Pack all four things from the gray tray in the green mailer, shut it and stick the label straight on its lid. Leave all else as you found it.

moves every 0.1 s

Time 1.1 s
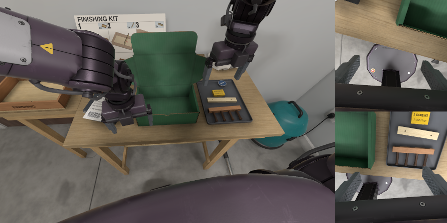C554 R541578337500600500597500524110e590497281 L465601305500600500597500524110e423485257

R499499499 L499499499
R499498499 L499498499
R499495498e499495502 L499495499e501496502
R500490498e499490502 L500490499e501491502
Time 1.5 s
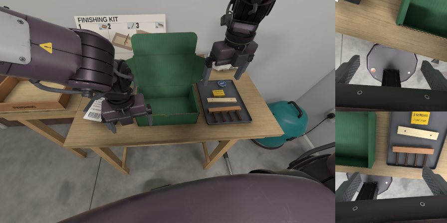C554 R540578337500600500597500524110e590497281 L465601305500600500597500524110e423485256

R500485498e499485502 L500486498e501486502
R499481499e498482502 L499482498e500483502
R499477499e498479501 L499478499e500480501
R499474499e497477500 L499474499e500479499
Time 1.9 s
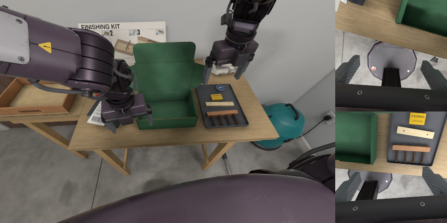C554 R540577337500600500597500524110e590498281 L465600305500600500597500524110e423486256

R499475498e498478500 L500475499e500479499
R500478498e498480502 L500478499e500481501
R500480499e498480502 L500480499e500481502
R499480499e498480502 L499480499e501481502
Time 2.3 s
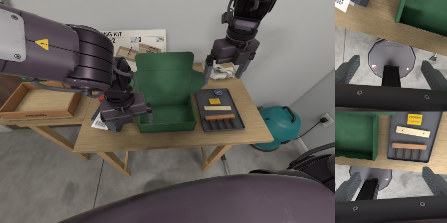C554 R541577337500600500597500524110e590496281 L466599305500600500597500524110e423484256

R499478499e498480502 L499479499e501480501
R499479499e498480502 L499480498e501481502
R499479498e498480502 L499480498e500481502
R500480498e499480502 L499480498e500481502
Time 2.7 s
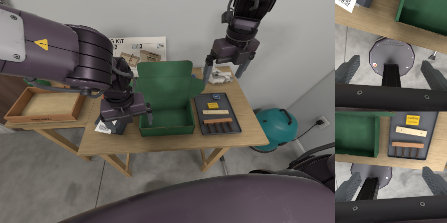C554 R540576337500600500597500524110e590497281 L465599305500600500597500524110e423485255

R499479499e498479502 L500479499e501480502
R499480499e498479502 L500480499e501481502
R499479498e498480502 L499479499e501481501
R499480498e499481502 L499480498e500481502
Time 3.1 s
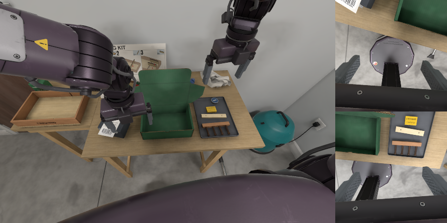C554 R540576337500600500597500524110e590497280 L465599305500600500597500524110e423485255

R499479499e498480502 L499480498e500481502
R500480499e498480502 L499481499e501481503
R500479498e498480502 L499479499e501481502
R499479498e498480502 L500479499e501481502
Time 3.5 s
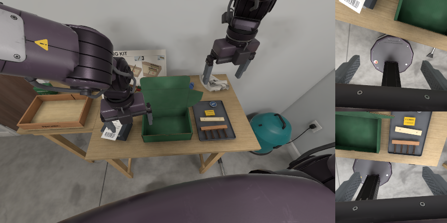C554 R541576337500600500597500524110e590497280 L465599305500600500597500524110e423485255

R499480498e498480502 L500481498e501481502
R499481498e498480502 L499481498e501481503
R499479499e498479502 L499479499e500480502
R499478499e498479502 L499479499e500480502
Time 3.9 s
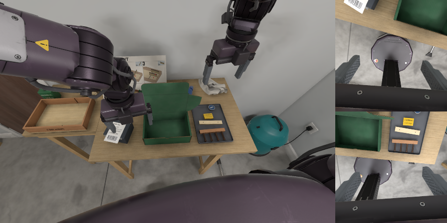C554 R541577337500600500597500524110e590496280 L465599305500600500597500524110e423484255

R499480498e498480502 L499480498e501481502
R499483498e499482503 L499483498e501482504
R500487498e499484504 L499488499e502485506
R499492499e499490503 L499493499e502491505
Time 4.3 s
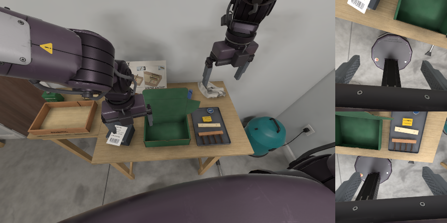C554 R541578337500600500597500524110e590497281 L465601305500600500597500524110e423485256

R499497499
hold
hold
hold
hold
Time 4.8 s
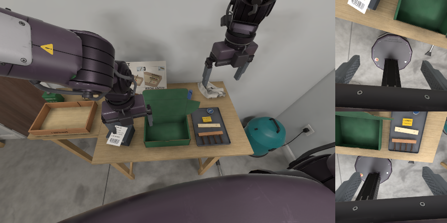C554 R540578337500600500597500524110e590497281 L465601305500600500597500524110e423485256

B500500498
B502499488
B505497471
B507496455
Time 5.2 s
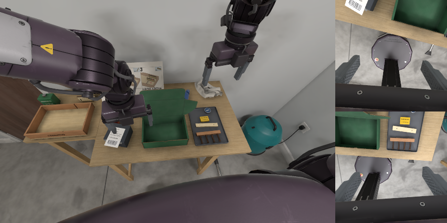C554 R541578337500600500597500524110e591497282 L466601305500600500597500524110e424485257

B509495444
B510494440
B509494445
B507496456
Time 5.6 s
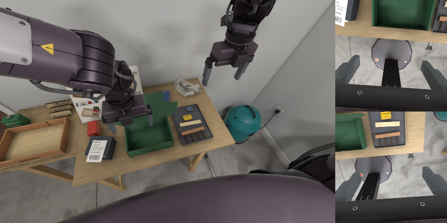C554 R541579337500600500597500524110e590497280 L465601305500600500597500524110e423485256

B504498472
hold
hold
hold
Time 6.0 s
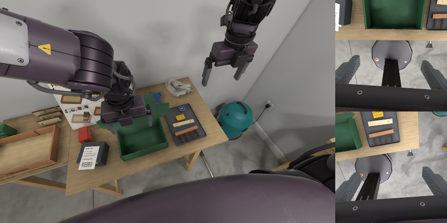C554 R540578337500600500597500524110e590497281 L465601305500600500597500524110e423484256

hold
hold
L502499500
hold
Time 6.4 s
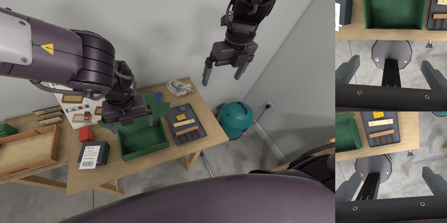C554 R541578337500600500597500524110e590497281 L465601305500600500597500524110e423485256

hold
hold
hold
hold
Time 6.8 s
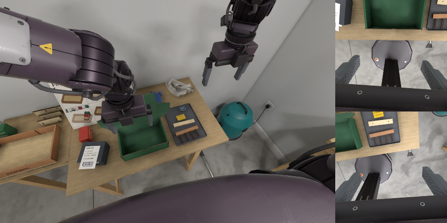C554 R540578337500600500597500524110e590497281 L465601305500600500597500524110e423484256

R501500500
R505501501501500501500
R508502502502499501500
R511502503503498501500e506502495
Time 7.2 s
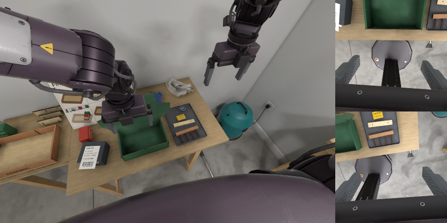C554 R543579338499600501597501525110e592498280 L465601305500600500597500524110e423485256

R514503505504498502500e508502492
R517506506505498502500e512505491
R519508507506498502500e514508490
R520510507506497503500e516510489
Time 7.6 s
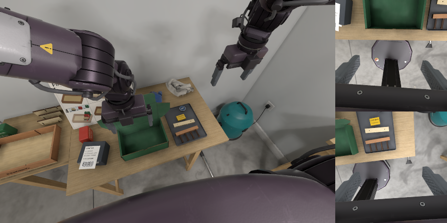C554 R550582342496600508596502528110e598500276 L465601305500600500597500524110e423485256

R520513506507496504500e518513488
R519516506508495504500e519516487
R517518505508495504500e519519487
R513521504508494505500e519522488
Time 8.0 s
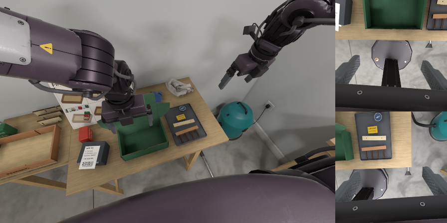C554 R559589345488598518593505535110e607507269 L465601305500600500597500524110e423484256

R507524503509493506500e519525489
R502526502509494506500
R497527501508495506500
R493529500507497506500e515534496
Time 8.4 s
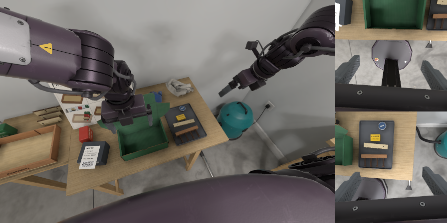C554 R560601347477593529589508545110e615520264 L465601305500600500597500524110e423485256

R490530499504500507500e514539499
R488531497501503507500e511541503
R486532496498506507500e508542506
R482533495495508507500e503541512
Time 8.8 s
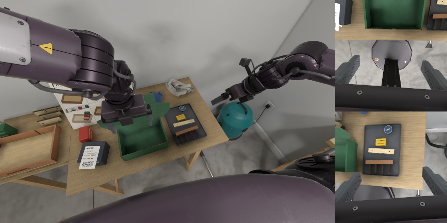C554 R555616346468589532589517542110e620537264 L465601305500600500597500524110e423485256

R479534493492508506500e499539518
R476534491491507504500e495539521
R473532490491506502500e492537524
R472530489491504500500e488529527
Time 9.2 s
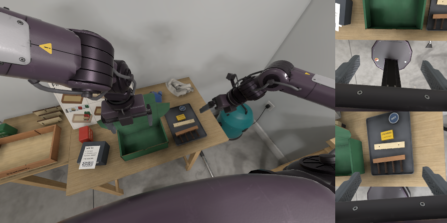C554 R546629344465590525591527530110e618553273 L465601305500600500597500524110e423485256

R471525490492502498500e485521530
R473523490493500496500e482516532
R476520491494499494500e481513531
R481516492496498493500e480508529
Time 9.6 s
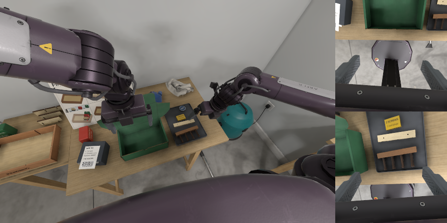C554 R533642340470594514593526525110e611560286 L465601305500600500597500524110e423484256

R484513493497498492500e480503528
R488511496499498492500e479502526
R492509498500497491500e481499523
R496506499500498491500e482496521
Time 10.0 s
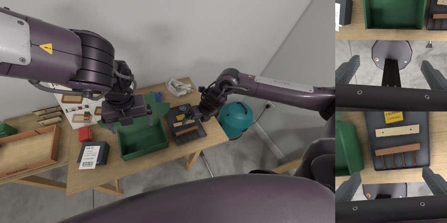C554 R528647338482598510595515528110e603561296 L465601305500600500597500524110e423484256

R497504500501498492500e484495518
R499503501502498493500e487495514
R500501502502499494500
R501500502501499495500e491497509
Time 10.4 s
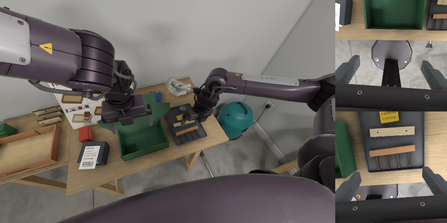C554 R528649340492599512595504530110e598559302 L465601305500600500597500524110e423484256

R501500500501499497500
R500499500
R499499499500500499500
hold
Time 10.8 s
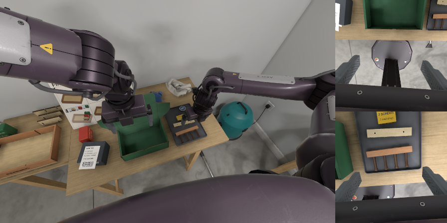C554 R528649340495599513595501531110e596558304 L465601305500600500597500524110e423484256

hold
hold
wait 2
R499498497
hold
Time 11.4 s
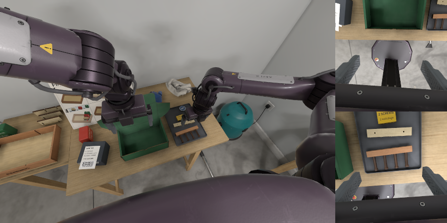C554 R528649340496599512595500531110e596558304 L465601305500600500597500524110e423484256

hold
hold
R496512522501500500460e487502510 L488502496500489499460
R493524545502500501460e477507516 L477504493499478498460e467512503
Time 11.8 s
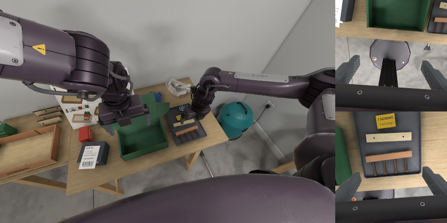C554 R527653347495599514595500531110e593559306 L462601304501600500594500535110e421485256

R491527554503500501460e472511518 L471506493498475497460e455520505
R491528554503500500500e468513517 L470506494498475498500e456523503
R492528553503499500460e464514516 L472505492499475498500e459524499
R493526551504499501466e460515515 L475504492499475498460e460525496
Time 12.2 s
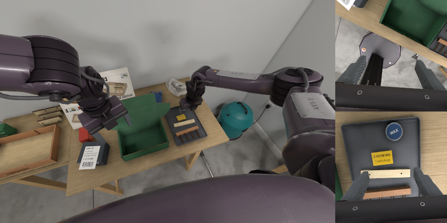C554 R525664367495599516595500531079e581564313 L452604302505600498576497565088e402494255

R494525548 L475504491499475499460e462528495
R495522543503500501500 L474505492499475499460e464530492
R496512525 L473505493498475498460e466531489
R498503507 L474505493498477498460e470531488
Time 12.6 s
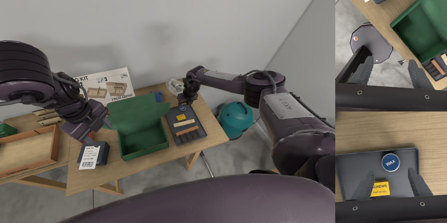C554 R522673385494598519595500531059e565569317 L439606299509600498542498591055e385507250

L481504494499482499466e480522490
L489502495500488500500e488514494
L496500497500494500500e495508499
hold
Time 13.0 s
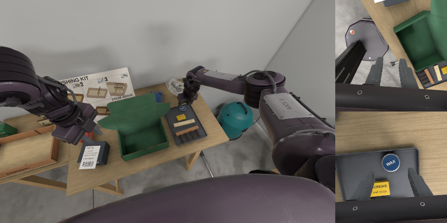C554 R523673386494598520595500531059e565569317 L434607298510599499527498596028e378515247

hold
L500499500
R500501499
R499514502
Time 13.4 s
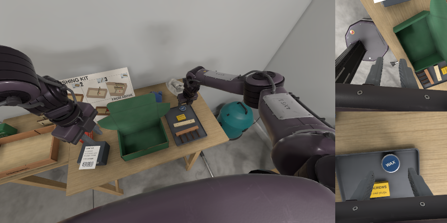C554 R522674386493598520595500531059e564570317 L434607298510599499527498596028e378514246

R498528504
R498530504
R499523504501500500487
R499514502
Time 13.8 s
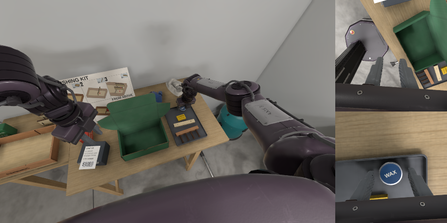C554 R522686388493598520595500531059e553578316 L434607298510599499527498596028e378514246

R500507500
R501502498
hold
R500498498
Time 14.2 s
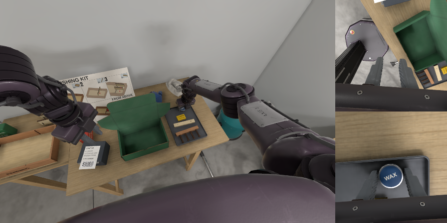C554 R522688389493598520595500532046e550579315 L434607298510599499527498596028e378514246

R500499498500500500460
R500499498500500500460
R501499497500500500490
R501499497500500500490
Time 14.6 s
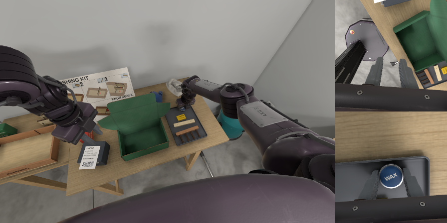C554 R521688389493598520595500531042e550580315 L434607298510599499527498596028e378514247

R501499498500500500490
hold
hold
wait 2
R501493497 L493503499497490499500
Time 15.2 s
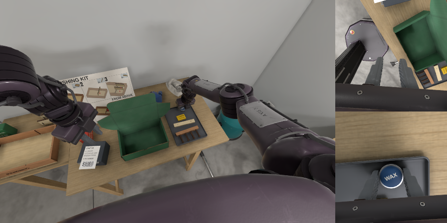C554 R521688389493598520595500531042e549580315 L434607298510599499527498596028e378514247

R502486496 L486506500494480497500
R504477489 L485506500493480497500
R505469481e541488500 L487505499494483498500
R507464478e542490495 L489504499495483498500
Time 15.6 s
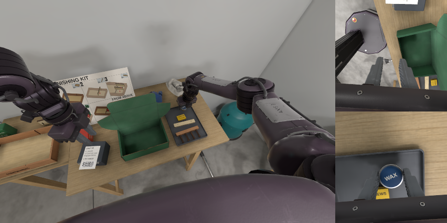C554 R523679385494598521595499531043e564574315 L428610298515599493499507600028e375518244

R507464470 L488505500494480497500
R501465462 L485507500493478497500
R485474459 L483507501493477497500
R470485459499500500490 L482507501493476497500
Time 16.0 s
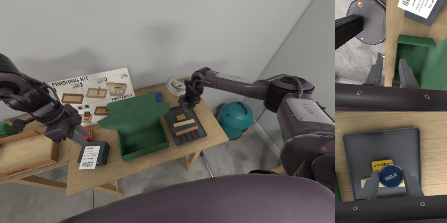C554 R521665371493598521595500531042e579570312 L421613299523597489468518593028e371523243

R460492459499500500490 L481508502492476497500
R455495459499500500490e480505507 L482508501492477496500
R452496462e472505510 L484507502493477497500
R450497466500500500500e464503511 L485506502493476497500e499506498
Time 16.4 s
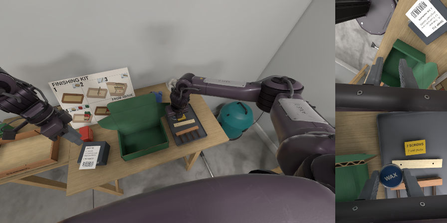C554 R505662355493598520595500531042e573572314 L414616300531594487441529576028e370528240

R448499471e457506510 L486506503491477496500
R447499477e453507507 L487507505490478496500
R457501483e459506504 L489508507488479495500
R471500489 L491508508487480495500
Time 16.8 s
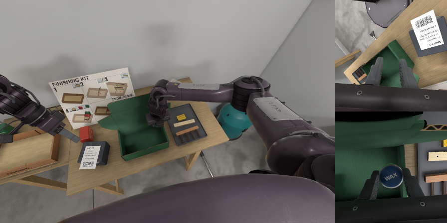C554 R480662343494598520595500531042e556574318 L408620303543589486421545541028e370531242

R487499495 L493508509487480495500
R498499498 L495507510487480494500
L494507509487480494500
L493508509487480494500
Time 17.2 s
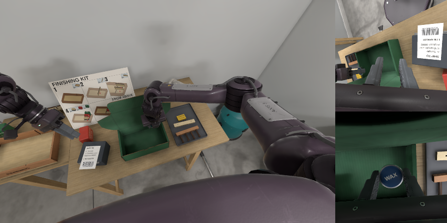C554 R477662342494598520595500531042e552575317 L404624307556581483418557505028e371535248

L492508509487479494500
L492508510487480495500
L492508510486480495500
L493508511486480494500
